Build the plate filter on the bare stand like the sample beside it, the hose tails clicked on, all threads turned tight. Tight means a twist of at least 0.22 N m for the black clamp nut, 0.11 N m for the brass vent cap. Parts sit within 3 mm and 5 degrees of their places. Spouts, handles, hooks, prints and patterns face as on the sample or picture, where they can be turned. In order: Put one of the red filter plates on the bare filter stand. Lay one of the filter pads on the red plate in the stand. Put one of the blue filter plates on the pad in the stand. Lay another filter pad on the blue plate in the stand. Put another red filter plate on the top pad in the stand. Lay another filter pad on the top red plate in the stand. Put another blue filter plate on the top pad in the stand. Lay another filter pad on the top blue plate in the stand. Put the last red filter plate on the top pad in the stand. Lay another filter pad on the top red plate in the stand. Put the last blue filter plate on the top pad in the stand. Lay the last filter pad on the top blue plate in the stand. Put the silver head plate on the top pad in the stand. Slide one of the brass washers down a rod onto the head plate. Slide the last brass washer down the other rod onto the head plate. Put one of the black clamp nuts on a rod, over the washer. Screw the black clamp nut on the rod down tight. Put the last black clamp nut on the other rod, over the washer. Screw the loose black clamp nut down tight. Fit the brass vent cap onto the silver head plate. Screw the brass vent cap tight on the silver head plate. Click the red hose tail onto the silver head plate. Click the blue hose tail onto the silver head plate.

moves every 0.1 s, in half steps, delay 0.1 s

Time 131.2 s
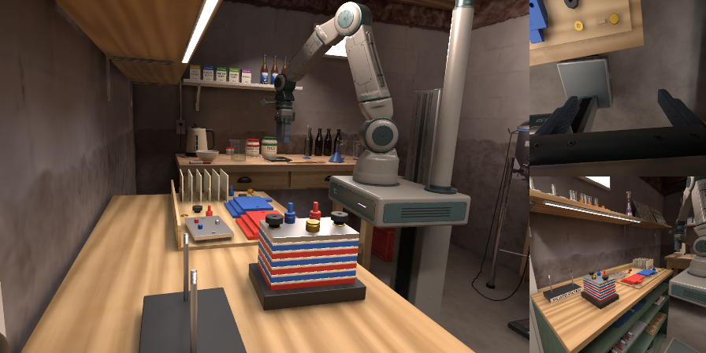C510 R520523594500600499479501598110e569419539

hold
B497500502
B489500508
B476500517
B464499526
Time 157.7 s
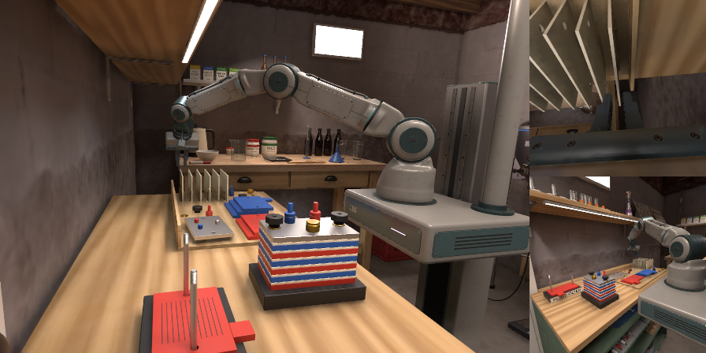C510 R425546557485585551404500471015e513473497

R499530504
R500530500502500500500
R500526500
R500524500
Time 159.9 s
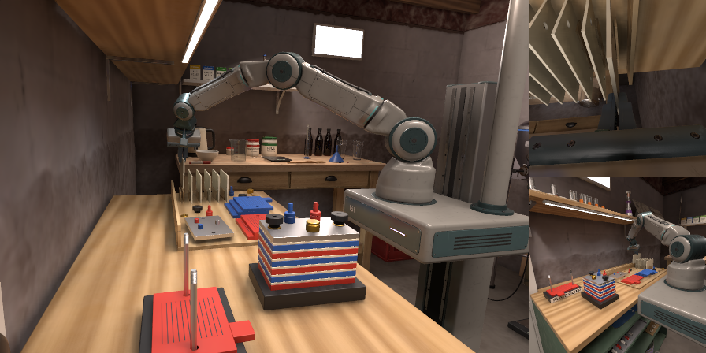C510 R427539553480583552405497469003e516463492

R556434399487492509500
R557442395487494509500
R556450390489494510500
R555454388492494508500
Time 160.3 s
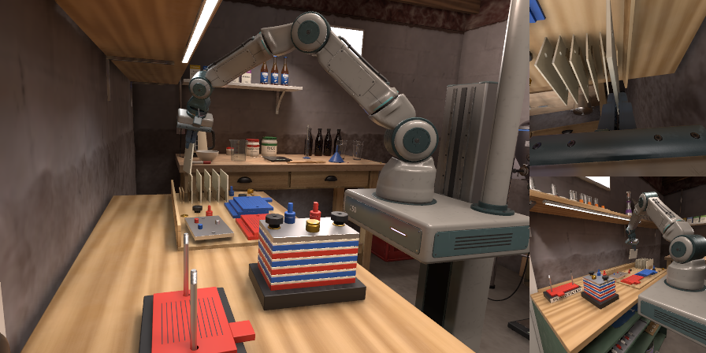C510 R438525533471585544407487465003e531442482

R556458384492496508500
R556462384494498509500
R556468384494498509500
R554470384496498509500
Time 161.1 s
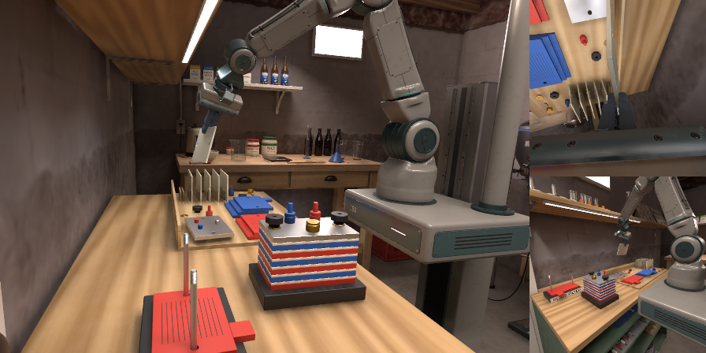C510 R461511486457583536412471462003e563421465

R545488377500500515500
R543490377500500516500
R540496374500500518500
R538498373499502520500
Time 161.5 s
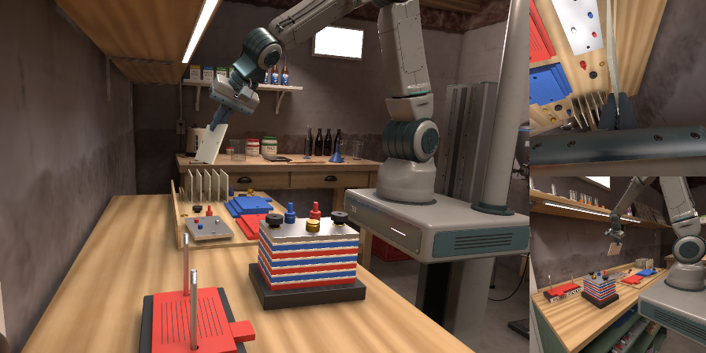C510 R470508461448578536416462461003e573418460

R534502374500504523500
R532504374500504525500
R530508373497504528500
R526510372494504532500
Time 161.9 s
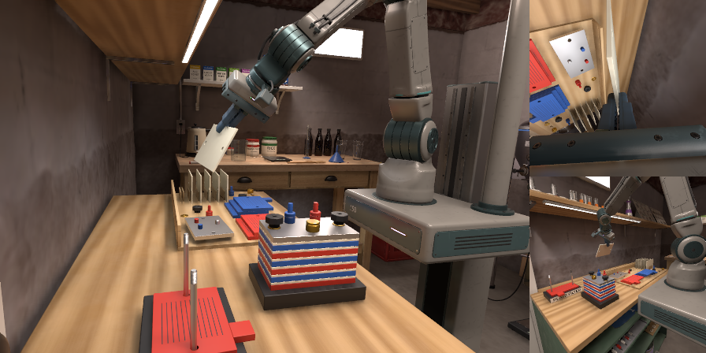C510 R477508435437569537422449463003e575419453

R523516374491504535500
R521520373491504537500
R517524372488506540500
R515528374485506542500e499556388
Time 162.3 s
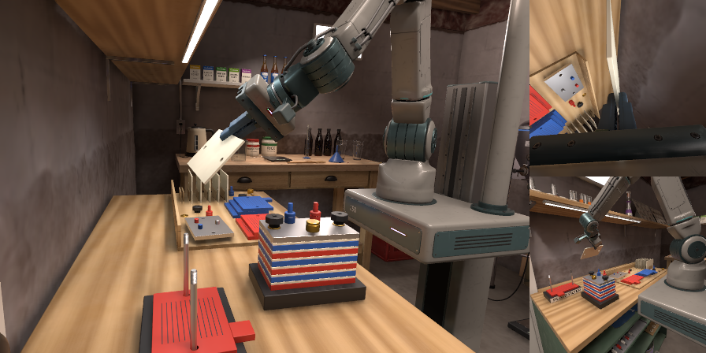C510 R483511406422551536438428468003e573427432

R513536375483506543500
R510540379480504547500
R504550384476504546500
R502560391475502543500
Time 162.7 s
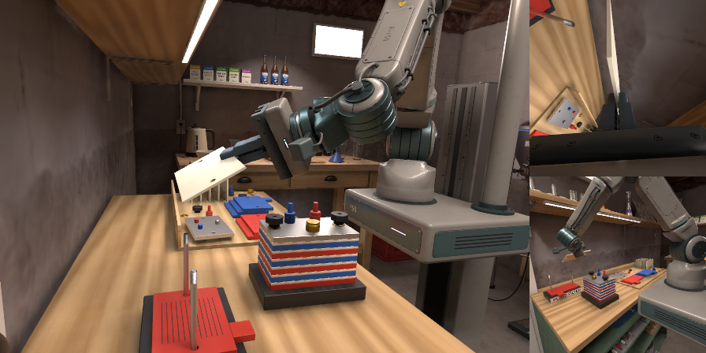C510 R485518383412532534460411479003e573438414

R501570407478500538500
R500576428482498532500
R498568458489500520500
R499556481494500509500
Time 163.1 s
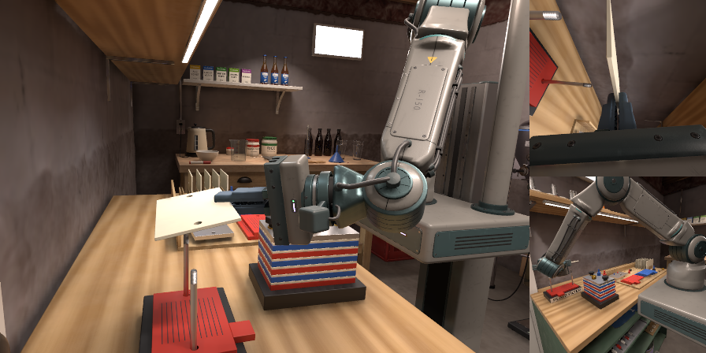C510 R485531363406512532486401494003e574460394

R499540496
R500530500
R500516500500500500500
hold
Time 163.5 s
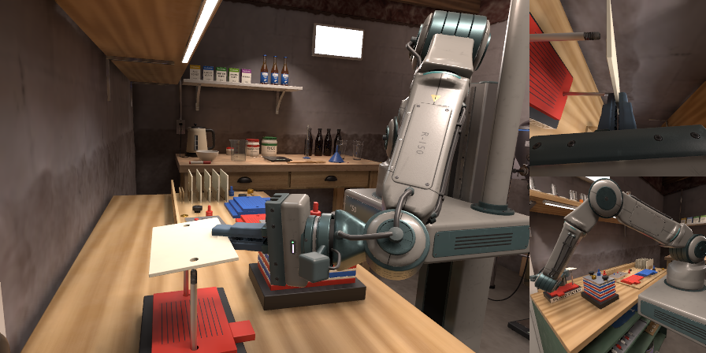C510 R485541361405509531490401497003e573469390

hold
hold
R500502502
R499506504500498502500
R499512504
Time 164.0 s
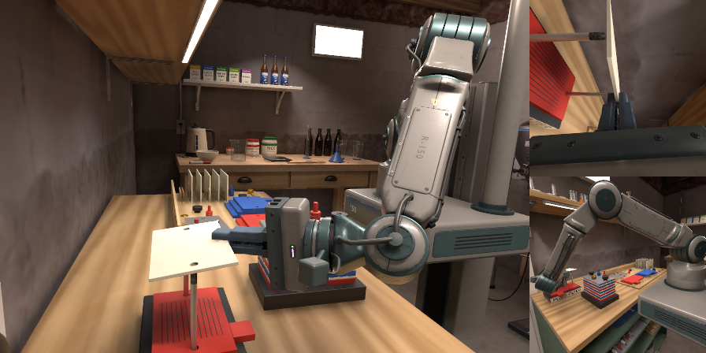C510 R485541361405509531490401497003e573470389

R500514502
R498518500
R498520500
R500520500
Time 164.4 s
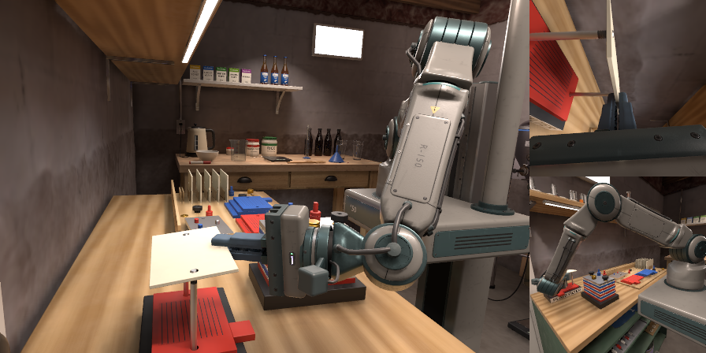C510 R485544361405508531491400497003e573472388

R500516500
R500510500
hold
hold
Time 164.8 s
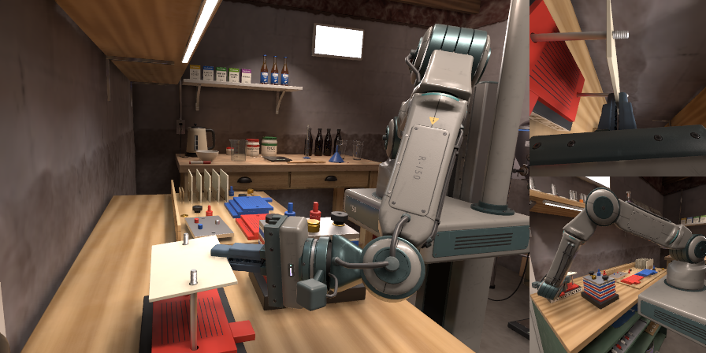C510 R485548361405508531491400497003e572475387

hold
R500510502500500498500
R500522502501500496500
R500538500501500494500
R500548500501500494500
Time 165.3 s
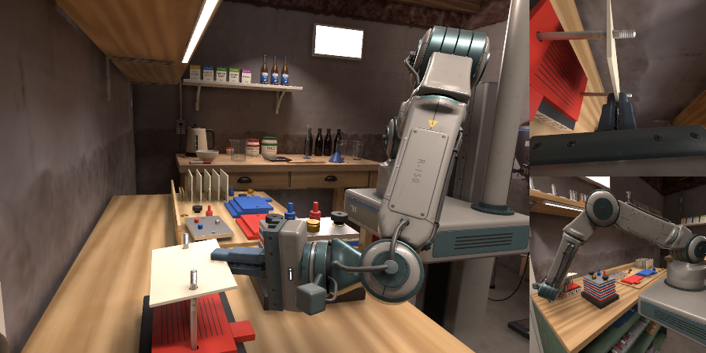C510 R485550361405509531489401497003e572476387

R500554500504500493500
R500550502502500492500
R500540502501500494500
R500530500
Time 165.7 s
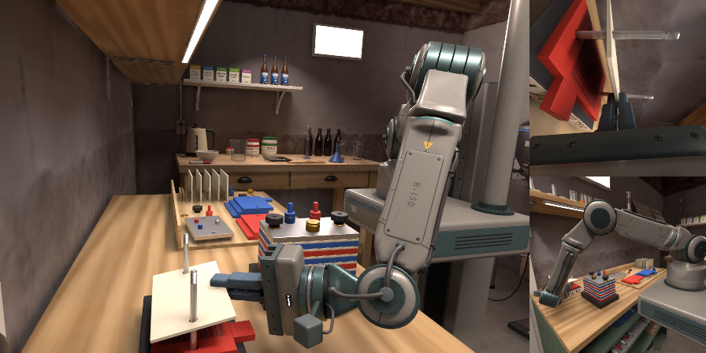C510 R485560361406513531485401495003e570482385

R500518500
R500510500
hold
R500502500
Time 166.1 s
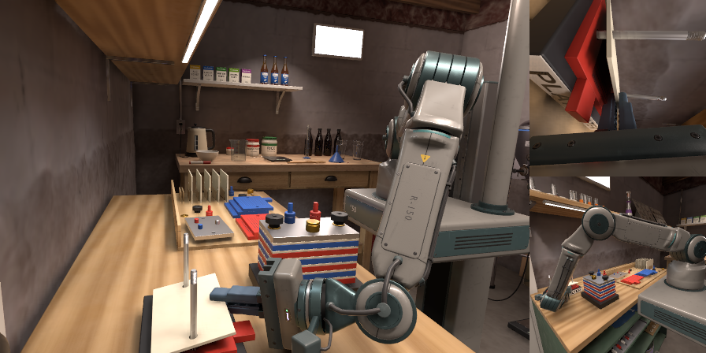C510 R485564361406514531484401495003e570485385

hold
hold
R504498499500500500510
R506498500
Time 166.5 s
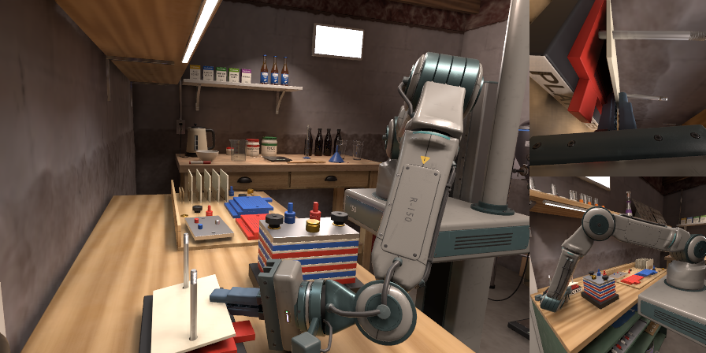C510 R485565361406514531484401495003e570486385

R509498498
R509498498
R511498497
R513498497
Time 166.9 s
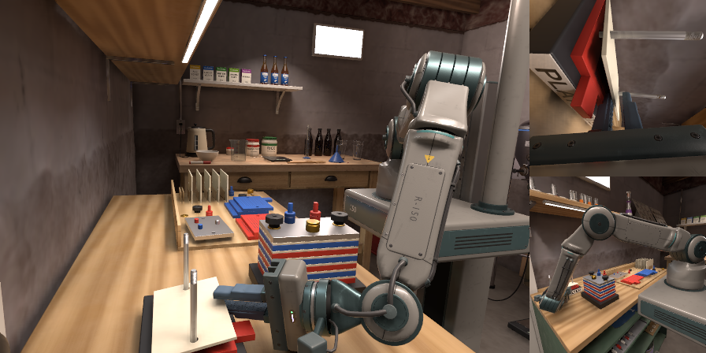C510 R487564360406514531484401495013e570485384

R522496493
R529494491500500498500
R526486494501500496500
R516478504500500490500
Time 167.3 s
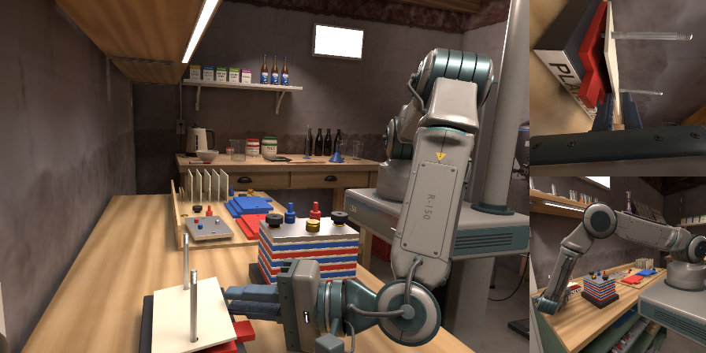C510 R491564359406515531483402495013e573484384

R501462521503502480500
R488446540506504468500
R480432563509506457500
R479428585511506449500
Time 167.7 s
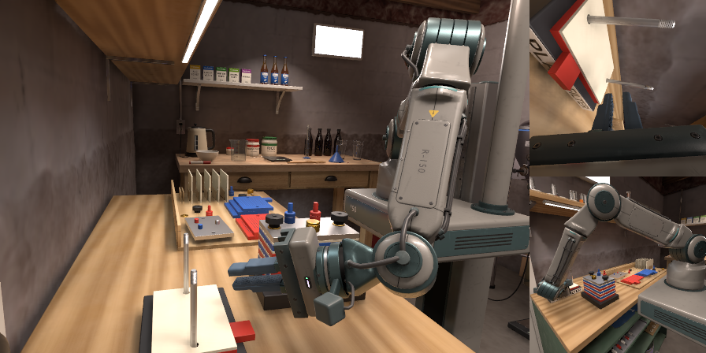C510 R491555364410529533467406492013e571471389

R481430602511504447500
R484438612511502447500
R487450616511502447500
R490458621511500449500
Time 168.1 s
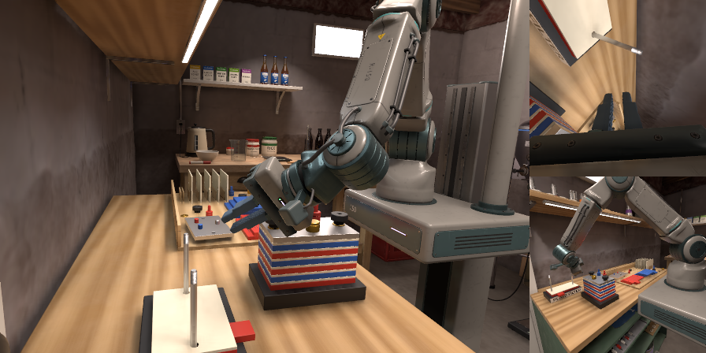C510 R487541385427557539435426486013e563446410

R493466626508500452500
R497472629507500456500
R499480630504500458500
R500486630502498459500
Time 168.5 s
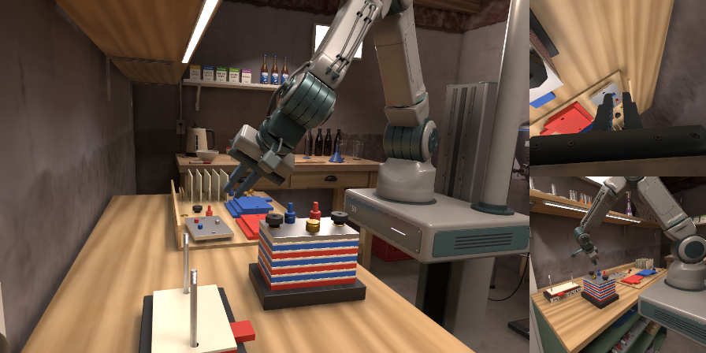C510 R486535411449575542414452482013e560432431

R502492632500498461500
R504496631497498464500
R507502630494498466500
R507504630491498469500
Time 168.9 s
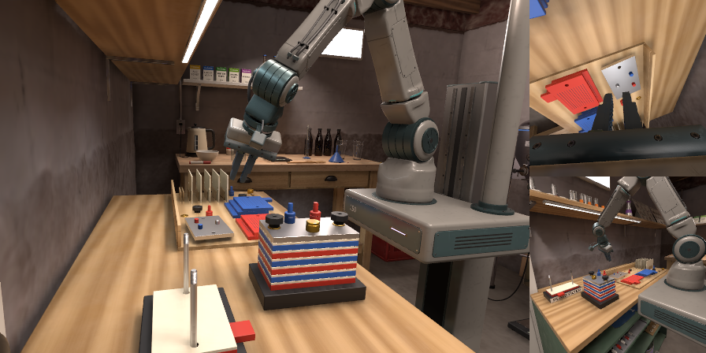C510 R487534438470587540405476482013e559426449

R508510632489498470500
R509514630488498474500
R509516628487498476500
R510518626484498480500
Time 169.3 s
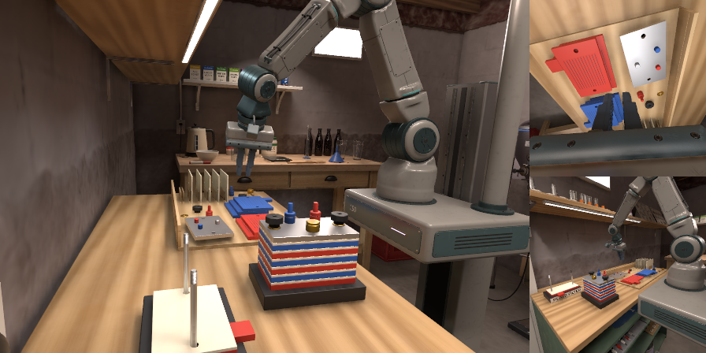C510 R489536468490594531402496482013e558423465

R509524628484496484500
R510528626481496485500
R510530624480496489500
R510534624481494493500
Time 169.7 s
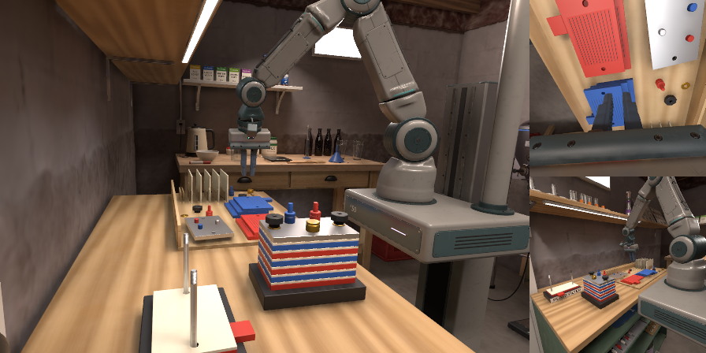C510 R491541490500598520402504480013e556424475

R511540622481492495500
R510546616480492497500
R507552603483492502500
R508554582487492503500
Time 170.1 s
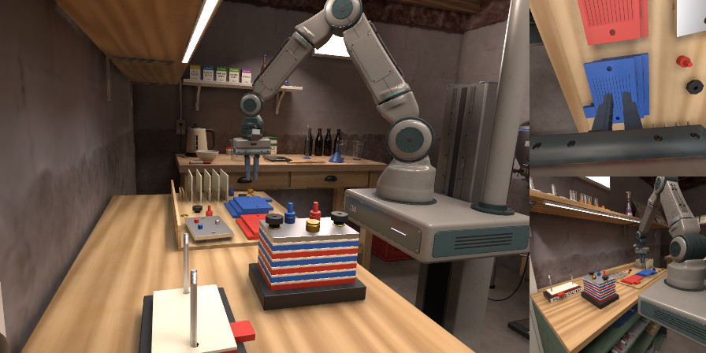C510 R492550514502600506403503475013e551428492

R505546553491494504500
R502534525
R500518508
hold
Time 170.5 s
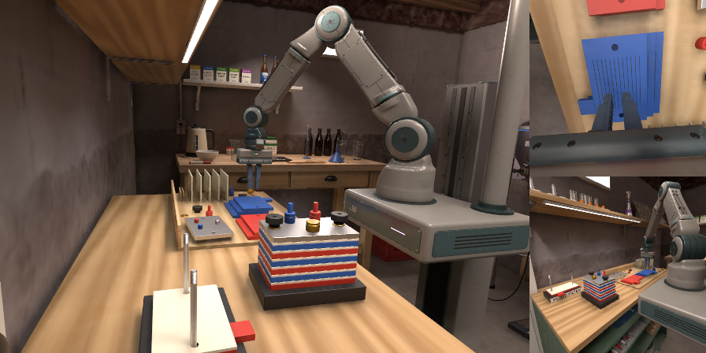C510 R493559524500600500404500471013e548434504

R500500500
hold
R500500500500500500540
R500502500500500500540
R500506500500500500540
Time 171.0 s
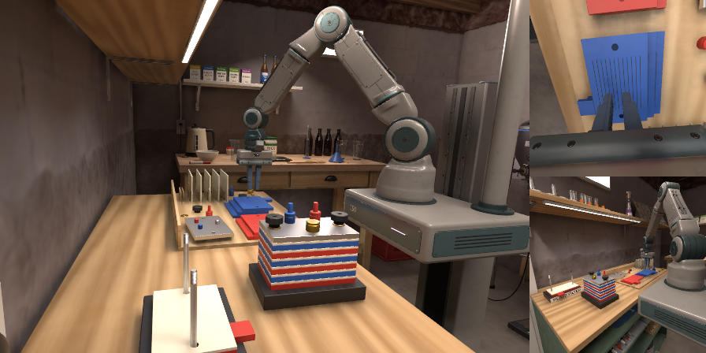C510 R493559524500600500404500471018e548434504

R498508500500500500540
R499510498500500500540
R500510498500500500523
R500512500
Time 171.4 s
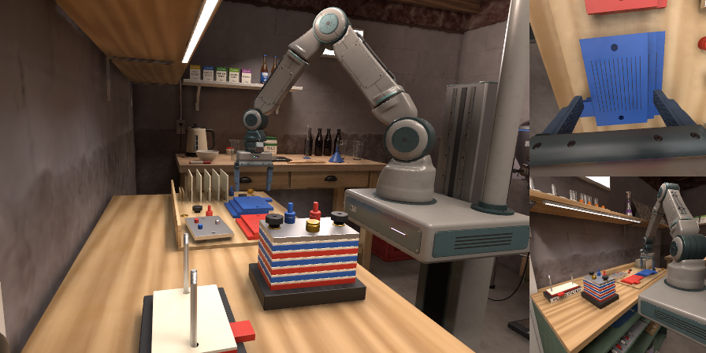C510 R493560524500600500404500471109e547435504

R498524500
R499536498
R499538498
R500532498
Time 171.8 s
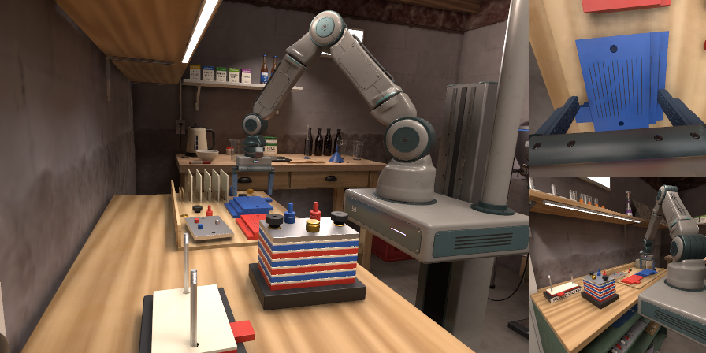C510 R493565524500600500404500471110e544438506

R500526500
R500522500
hold
hold
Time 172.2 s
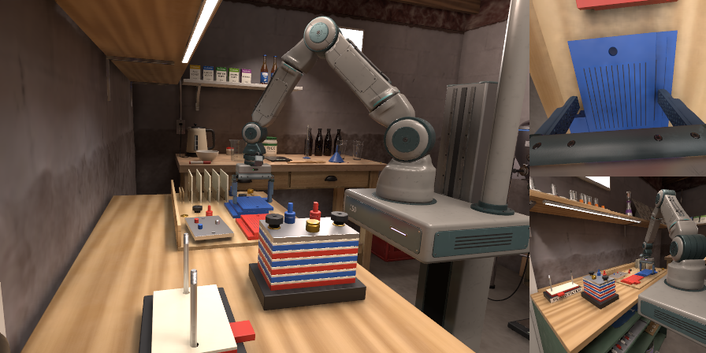C510 R493571524500600500404500471110e541441507

R500500500
hold
R500500500500498500476
hold
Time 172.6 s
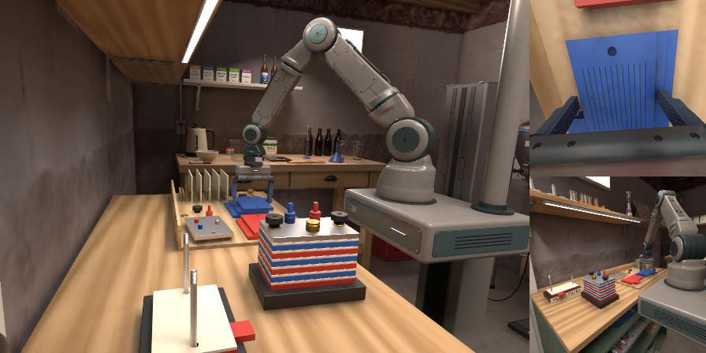C510 R493571524500600500404500471107e541441507

R500500500500500500500
hold
R500498500
R500486500
R499470498
R487450484
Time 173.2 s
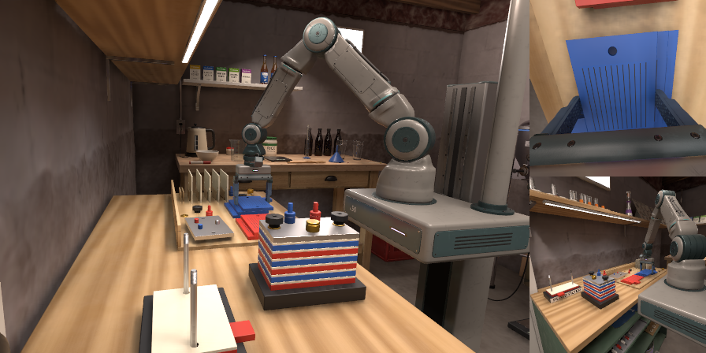C510 R493571524500600500404500471099e541441507

R475434467
R462426439
R455424415
R455432392
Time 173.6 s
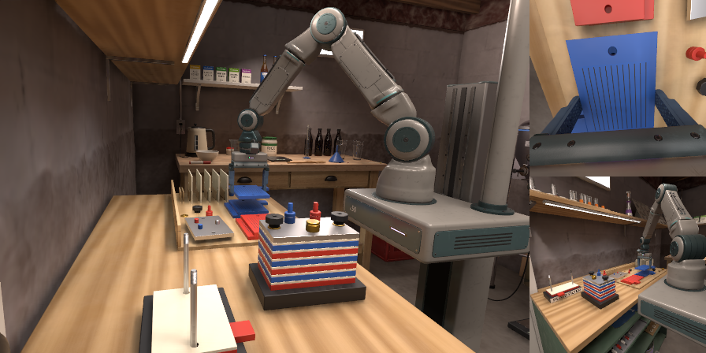C510 R488558517500600500404500471099e545435501

R459440383
R471452375
R478458373
R485466369500500502500
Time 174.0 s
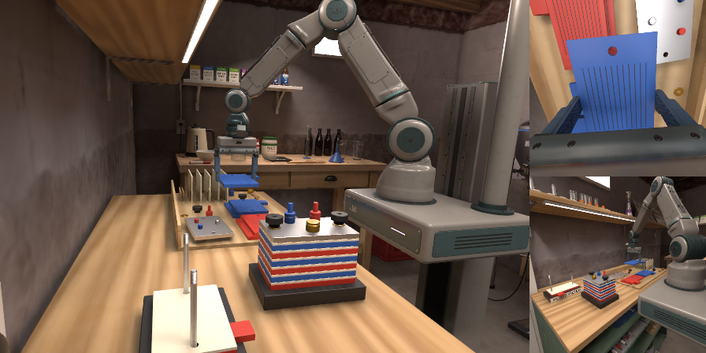C510 R480546494500600501404500471099e547430489

R490472366
R499476366
R501480364
R505484363
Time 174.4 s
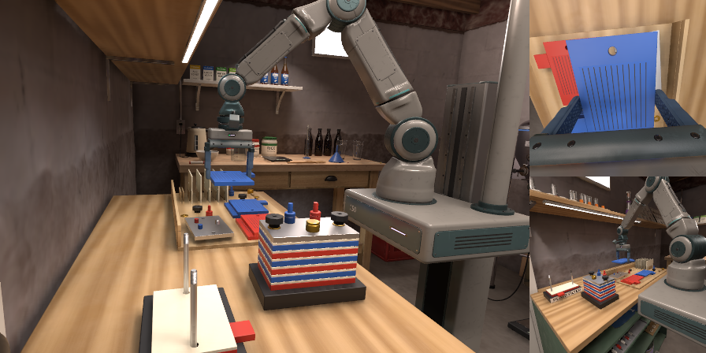C510 R478540467499600501404499471099e548428477

R507488364
R509490364
R511492365
R511494365
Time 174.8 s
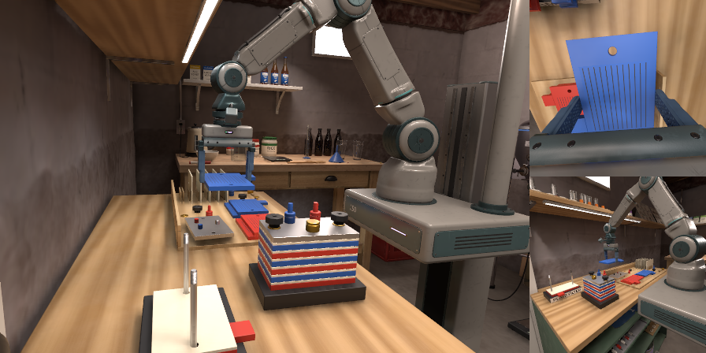C510 R480537439499600501404500471099e547429466

R513496365
R513500365
R510500362
R507502364
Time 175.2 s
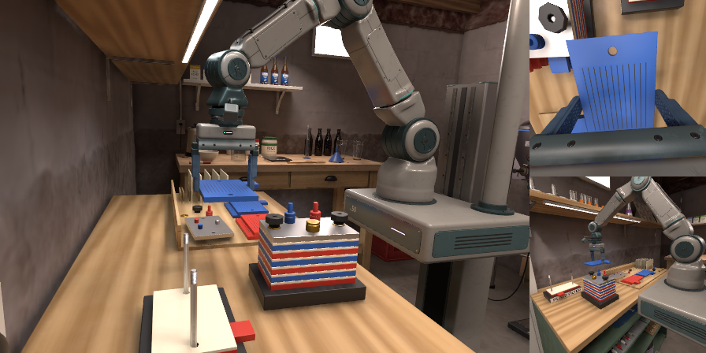C510 R482536411499600501404500471099e544433454

R505502363
R499504364
R493504364
R485506372
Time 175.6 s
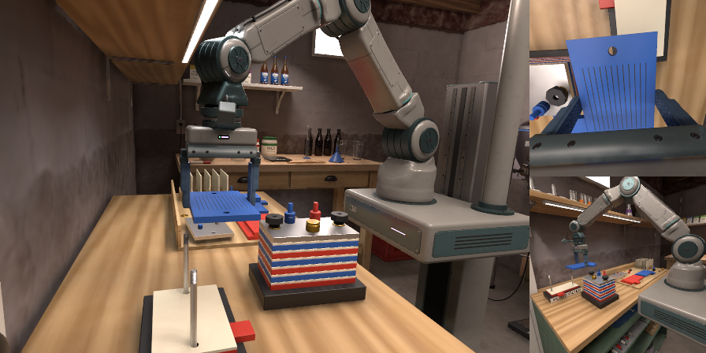C510 R483537383499600501404500471099e539442439

R477506385
R474510413
R475512442
R484516473
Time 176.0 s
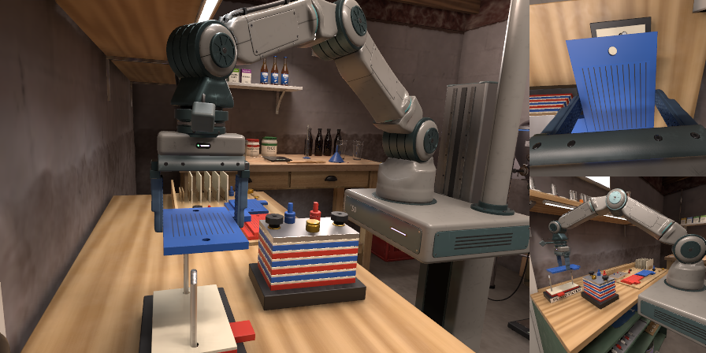C510 R480539359499600501404500471099e534457424

R492516492
R498512500
R500504502500500502500
hold
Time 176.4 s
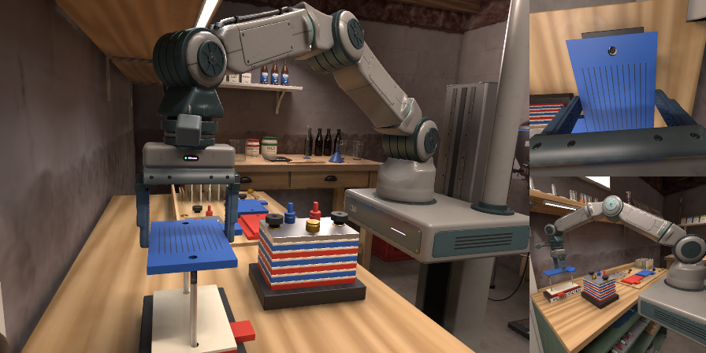C510 R477542356499600501404499471099e533462421

hold
R500502500500500498500
R502506500501500496500
R501510502
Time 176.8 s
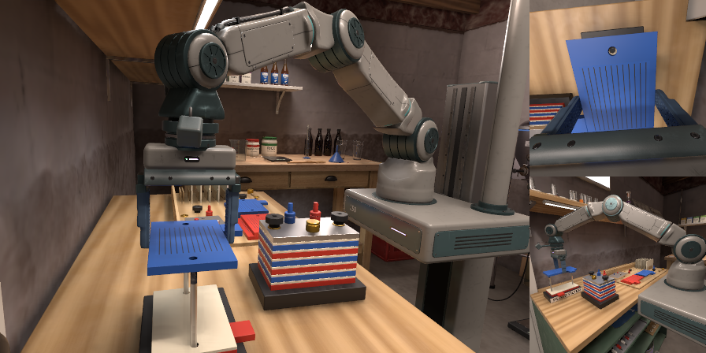C510 R477542356499600501404499471099e533462421

R500512502
R500516502
R500520500
R500520500
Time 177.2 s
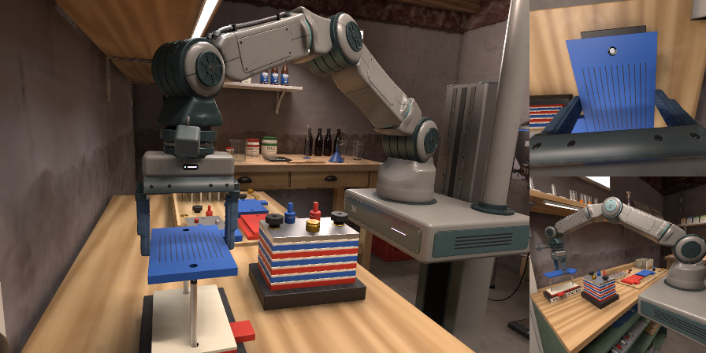C510 R477545356500600501404500471099e532464420

R500518500
hold
hold
hold
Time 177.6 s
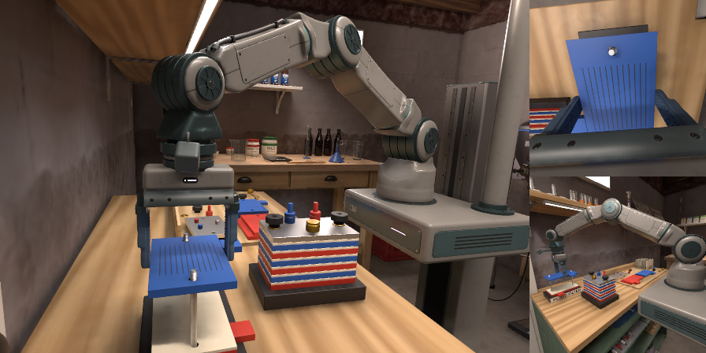C510 R477549356500600501404500471099e531465420

R502510500
R500524500
R500542500
R500550500
